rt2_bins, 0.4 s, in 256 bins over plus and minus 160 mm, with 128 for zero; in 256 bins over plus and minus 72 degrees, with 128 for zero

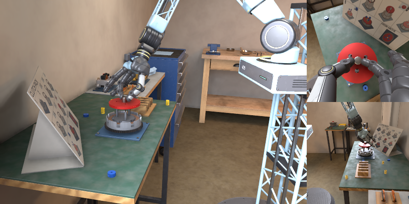R 693 2 1006, 37 41 -83, 74 -68 0, 16, tips 0 -21 175, 30 94 177, 0 19 177, -30 106 172. Base. Camera 664 1191 1353, -7 -95 -30, -100 6 3

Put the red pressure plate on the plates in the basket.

0 130 131 122 128 127 126 252 128 128 128 128 128 128 128 128 128 128 128 128 128 128 128
